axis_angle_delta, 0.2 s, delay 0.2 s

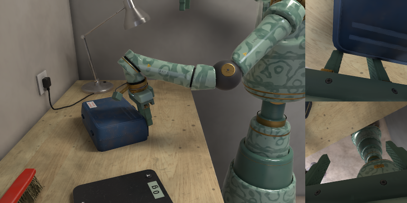R 404 80 417, 0 0 -100, 0 -100 0, 110. L 474 403 59, -15 -14 -98, 67 -74 0, 44. Camera 216 1191 475, 26 -88 -39, -96 -28 -1

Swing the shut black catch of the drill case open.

right position: 0.0 0.1 0.0
left position: 0.0 0.0 0.0; rotation: 0.75 -0.62 0.23 0.3; gripper: 0.0
